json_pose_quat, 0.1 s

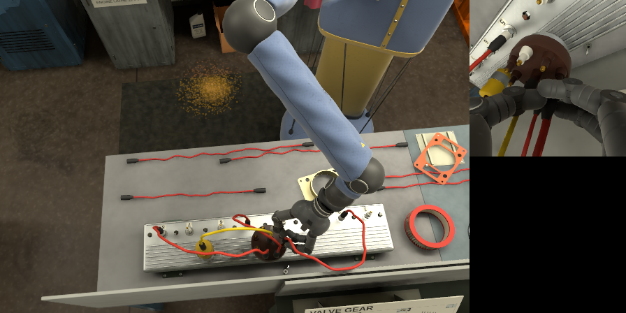R 929 -64 214, 40 -35 -85, 31 92 -24, 0, tips 0 -12 158, 15 -2 156, -15 17 162. Base. Camera 1197 -87 1350, -38 -17 -91, -35 94 -3
{"arm": {"position": [0.929, -0.064, 0.214], "rotation": [0.230, 0.125, 0.953, -0.154], "gripper": 0.000, "thumb": [0.000, -0.012, 0.158], "index": [0.015, -0.002, 0.156], "middle": [-0.015, 0.017, 0.162]}, "base": [0.000, 0.000, 0.000]}

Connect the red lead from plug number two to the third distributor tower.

{"arm": {"position": [0.938, -0.064, 0.214], "rotation": [0.231, 0.139, 0.950, -0.159], "thumb": [0.000, 0.001, 0.151], "index": [0.015, -0.006, 0.153], "middle": [-0.015, -0.006, 0.148]}, "base": [0.000, 0.000, -0.001]}
